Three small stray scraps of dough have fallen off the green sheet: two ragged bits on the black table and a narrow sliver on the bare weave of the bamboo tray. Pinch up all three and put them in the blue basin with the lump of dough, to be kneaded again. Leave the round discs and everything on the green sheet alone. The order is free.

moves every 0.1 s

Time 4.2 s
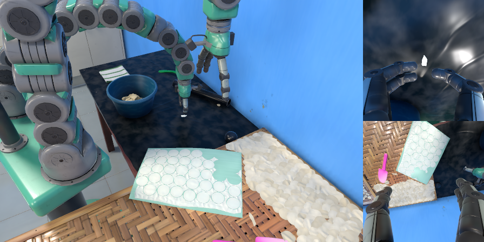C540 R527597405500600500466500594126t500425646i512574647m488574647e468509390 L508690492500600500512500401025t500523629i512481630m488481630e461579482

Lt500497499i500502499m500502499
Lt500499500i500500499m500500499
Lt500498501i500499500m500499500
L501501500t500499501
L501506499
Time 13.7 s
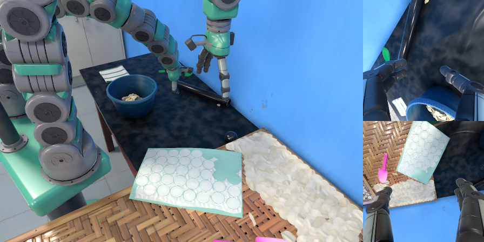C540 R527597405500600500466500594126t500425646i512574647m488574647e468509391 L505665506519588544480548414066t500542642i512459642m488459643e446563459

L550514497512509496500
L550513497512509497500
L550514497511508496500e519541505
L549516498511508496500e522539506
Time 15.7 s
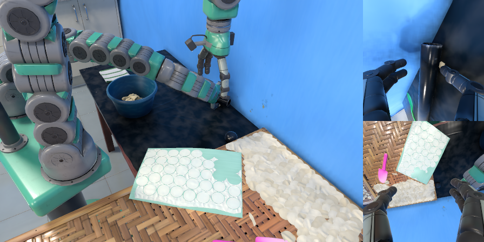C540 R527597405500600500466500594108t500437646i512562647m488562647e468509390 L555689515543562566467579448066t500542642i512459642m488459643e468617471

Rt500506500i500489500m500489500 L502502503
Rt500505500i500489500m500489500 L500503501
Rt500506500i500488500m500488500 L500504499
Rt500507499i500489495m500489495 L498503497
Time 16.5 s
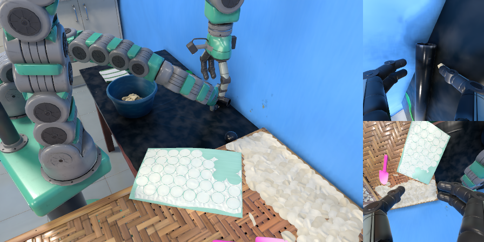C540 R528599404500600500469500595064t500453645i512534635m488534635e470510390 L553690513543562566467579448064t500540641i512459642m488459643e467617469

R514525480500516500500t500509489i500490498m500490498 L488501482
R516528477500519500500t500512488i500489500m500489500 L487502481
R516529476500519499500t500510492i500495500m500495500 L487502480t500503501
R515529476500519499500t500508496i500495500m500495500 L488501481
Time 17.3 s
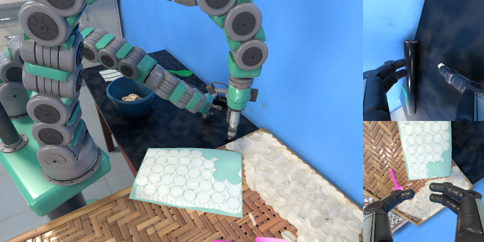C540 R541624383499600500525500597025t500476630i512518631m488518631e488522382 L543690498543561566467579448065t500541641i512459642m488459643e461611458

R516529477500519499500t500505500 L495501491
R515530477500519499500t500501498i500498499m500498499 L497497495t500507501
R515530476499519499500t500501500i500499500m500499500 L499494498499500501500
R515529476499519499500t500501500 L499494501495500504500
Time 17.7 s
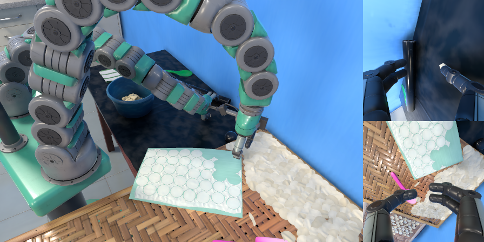C540 R548637373500600500552500586020t500480629i512517630m488517630e497530377 L541689495543562566466578448069t500545642i512459642m488459643e460609455

R515530478500519500500 L499497500489500508500
R515531479500519499500 L500498498485500509500t500497500
R515531479499518499500 L500499497485500509500t500496499
R513533480499518499500 L499499498485500509500t500496499
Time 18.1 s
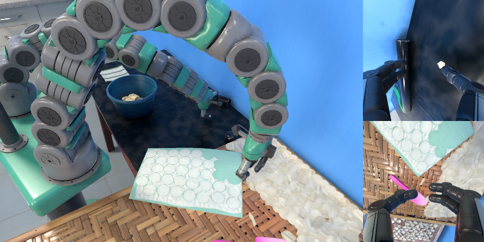C540 R555651364499600500573500568019t500481630i512517631m488517631e507540371 L541688494534578553458563435069t500545642i512459642m488459643e463600460

R512534482500519499500 L499500499485500510500
R511535483500519499500 L500500499485500510500t500499500
R511537484500519499500 L500500499485500509500
R508537487499519500500 L499500499485500509500
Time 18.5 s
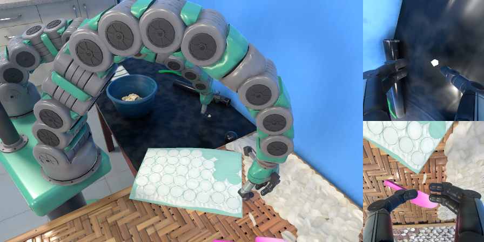C540 R560666356500600501590500545019t500481630i512517631m488517631e516551365 L540689493522591534451541423067t500543641i512459642m488459643e467597471

R506537489499518500500 L499500499485500510500
R504535493500516499500 L500499500485500510500
R503529496500513499500 L499500499486500509500e512519523
R501519498500507500500 L500500499488500507500e511516515
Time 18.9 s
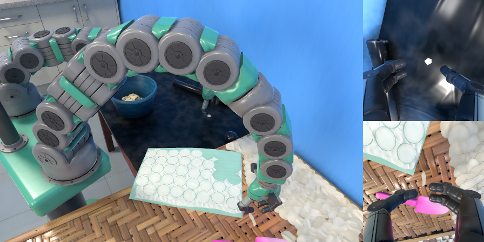C540 R562679353500600500597500524019t500481630i512517631m488517631e523562363 L540689492511598516447519417066t500542641i512459642m488459643e472603482

R500512499 L500501499490500506500e511520510
R500508500 L500500499492500506500e510528507
R500506500500500499500 L500500500494500504500e508529503
L499502501
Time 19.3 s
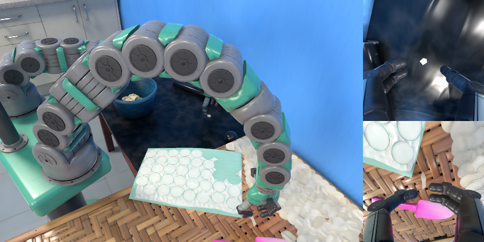C540 R562685352500600500598500520019t500481630i512517631m488517631e524565362 L539689491501600501446501416066t500542641i512459642m488459643e476613485

L499501500499500501500
hold
L500501500
hold
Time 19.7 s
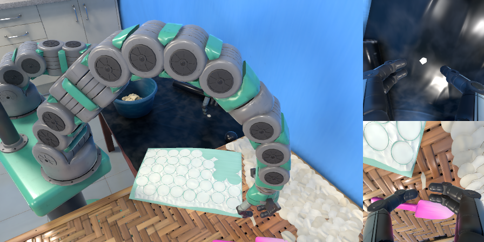C540 R562685352500600500598500520019t500481630i512517631m488517631e524565362 L539689492500600500446500416066t500542641i512459642m488459643e476615485

hold
R500503500 L500501500t500496496i500505494m500504494e500494499
R500506500 L500504500t500492490i500510488m500510488e500491498
R500509500 L499508500t500489489i500512490m500511490e501493497
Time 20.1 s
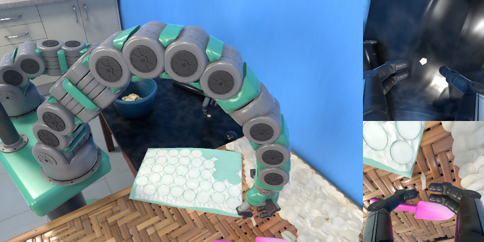C540 R562686352500600500598500520019t500481630i512517631m488517631e525566362 L539690491500600500445500416056t500538637i512465637m488465637e476614485

R500510500 L500510501t500491492i500510494m500511494e501497498
R500510500 L500511499i500510498m500510498
R500509500499500500500 L499512500i500506499m500506499
R500508500 L499511501t500497500i500505500m500505500
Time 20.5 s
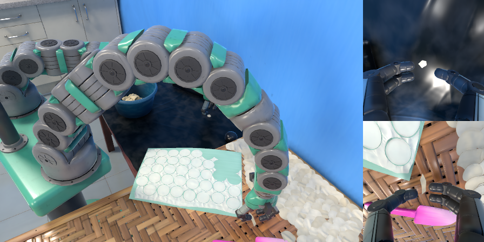C540 R562690352500600500598500520019t500481630i512517631m488517631e526569362 L539694491500600500446500416036t500529629i512476631m488476631e477614484

R500508500 L501510501t500494501i500503500m500503500
R500508500 L501510500t500497500i500500499m500501500
R500507500 L500510500t500496499i500501499m500502499
R500506500 L500509500t500497500i500501500m500501500
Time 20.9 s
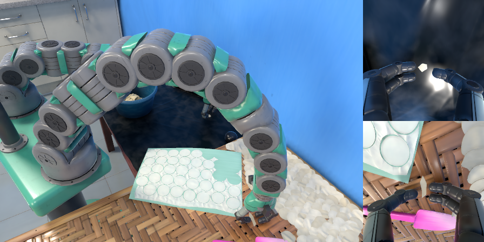C540 R562694352500600499598500520019t500481630i512517631m488517631e527572362 L539699491500600500446500416029t500524629i512479630m488479631e477617484

R501505500 L500507500t500499499m500502499
R501504500 L500505500t500499500m500501500
R500503500 L500504500
Ri500501500m500501500 Lt500497499i500502499m500502499
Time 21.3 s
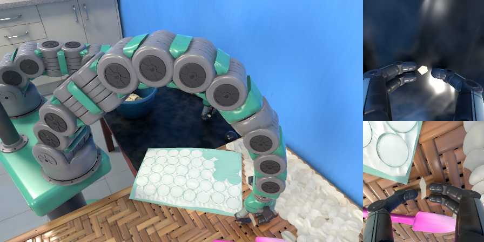C540 R562695352500600499598500520018t500481629i512517630m488517630e528573362 L539701492500600500446500416025t500523629i512480630m488481630e477619484

L500502500t500499501i500500501m500499501
R500503500
Ri500501501 Li500499501m500498501
Rm500501501 Lm500498501
hold
Li500498501m500498501
Ri500502501
Lm500497501
Rt500504501i500497501m500497501 Lt500496501i500504501m500503501
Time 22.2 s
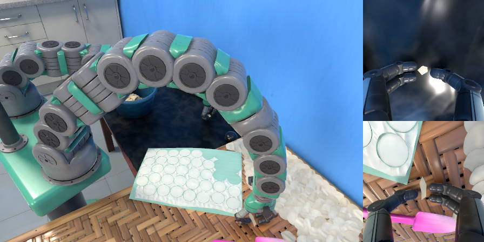C540 R562695352500600499598500520019t500482629i512517630m488517630e528573362 L539701491500600500446500416024t500521629i512480630m488480630e477619484

Ri500496501m500496501 L500502500m500504500
Rt500504500m500495500 Lt500496500i500505500m500505500
Rt500503500i500495500m500495500 Lt500497500i500505500m500505500
Rt500503500i500495500m500495500 Lt500497500i500505500m500505500
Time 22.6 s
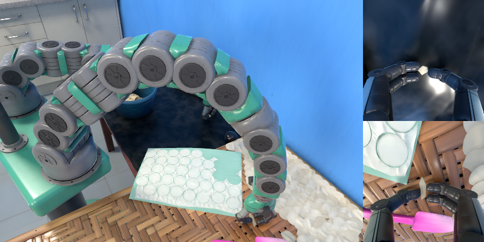C540 R562695352500600499598500520008t500486629i512512630m488512630e528573362 L539701492500600500446500416013t500516629i512486630m488486630e477619484

Rm500496500 Li500505500m500505500
Rt500503501i500496501m500496501 Lt500497500i500505500m500505500
Rt500503501i500496501m500496501 Lt500497500i500505500m500504500
Rt500504501i500496501m500496501 Lt500497501i500504501m500504501
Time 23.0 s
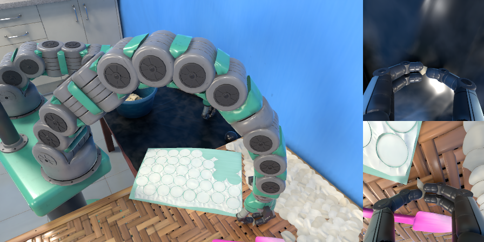C540 R562695352500600499598500520000t500490629i512507630m488507630e528573362 L539701492500600500446500416004t500513629i512492630m488491630e477619484

Rt500504500i500495500m500495500 Lt500496501i500504501m500504501
Rt500504500i500495500m500495500 Lt500496500i500505500m500504500
Rt500504500i500495500m500495500 Lt500496500i500505500m500505500
Rt500504500 Lt500496500i500505500m500505500
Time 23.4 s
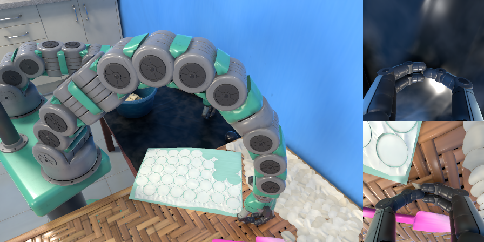C540 R562695352500600499598500520000t500493630i512503631m488503631e528573362 L539701492500600500446500416000t500508629i512497630m488496630e477619484

Rt500501499i500499499m500499499 Lt500496500m500504500
Rt500503498i500497498m500497498 Lt500496500m500503500
Rt500505496i500496497m500495497 Lt500499499i500502499m500501499
Lt500497497i500504498m500503498
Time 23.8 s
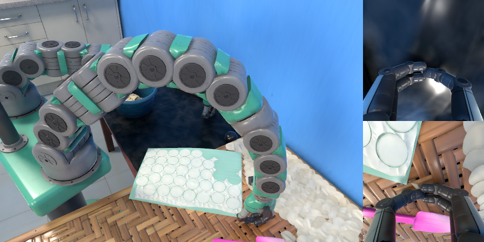C540 R562695352500600499598500520000t500493629i512503630m488503630e528573362 L539701492500600500446500416000t500507630i512497631m488498631e477618484

Rt500505497 Lt500495496i500506497m500504497
R499501500 L500501500
R499497500 L500496500
R500492500 L500491500
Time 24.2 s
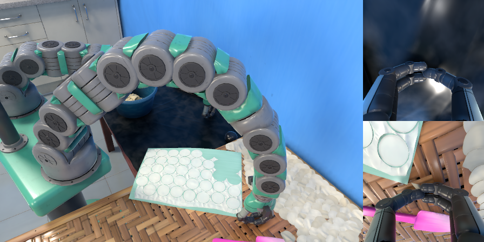C540 R562694352500600499598500520000t500493629i512503630m488503631e528572362 L539700492500600500446500416000t500508629i512498631m488498630e477619484

R500485500 L499484500i500505497
R500479500e494485505 L498479500
R500471500 L495471501
R500466500 L492466501
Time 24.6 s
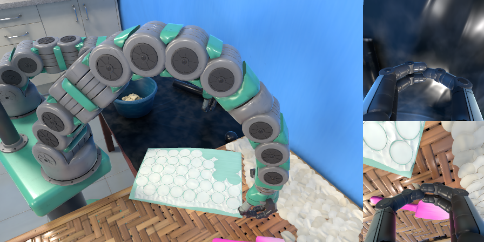C540 R562686352500600499598500520000t500493629i512503630m488503631e525566364 L538692492501600500446500416000t500508629i512498631m488499630e476609485

R500466500 L488466501500500501500
R500473500 L489471501
R500485500 L494485501
L498495500
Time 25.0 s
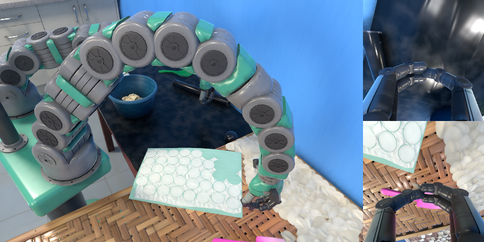C540 R562674352500600499598500520000t500493629i512503630m488503631e521558365 L534680492500600500446500416000t500508629i512498631m488499630e473595485

hold
hold
R496496505 L493496501
R491491512 L485491503
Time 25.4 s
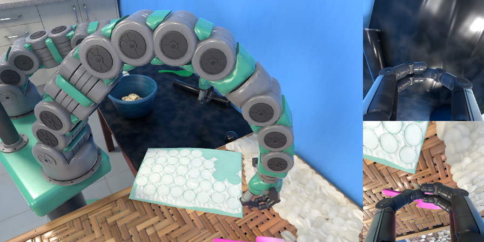C540 R561673354500600499598500520000t500493629i512503630m488503631e520557365 L531679493500600500446500416000t500508629i512498631m488499630e472593485

R486485519 L475485505
R482482524 L466481506
R478480530 L461477507
R475479534 L458475508
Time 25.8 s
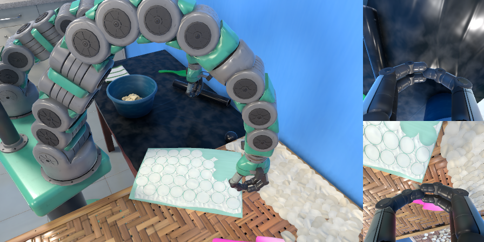C540 R553665365501600499598499520000t500493629i512503630m488503631e513549374 L517671495500600500446500416000t500508629i512498631m488499630e463575485

R473482536 L455475508
R472484538 L454476508
R470489540 L452479508
R471492540e476489534 L451483508
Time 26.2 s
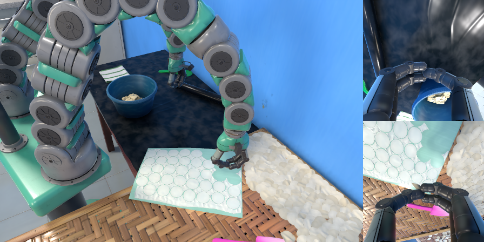C540 R540659382501600499598499520000t500493629i512503630m488503631e502541387 L497661499501600500446501416000t500508629i512498631m488499630e448557485

R470495540e477491534 L450487508
R470498540e477494533 L449492509
R471499541501500501500 L449496509
R469500541 L448499509
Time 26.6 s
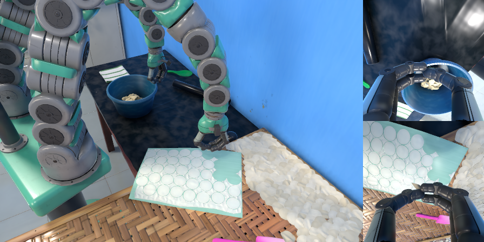C540 R527658399500600499598500520000t500493629i512503630m488503631e491538402 L475659503501600500446501416000t500508629i512498631m488499630e433546486

R469500541 L448501509
R470500541 L448501509
R470500540 L452510509
R470499540 L456521508
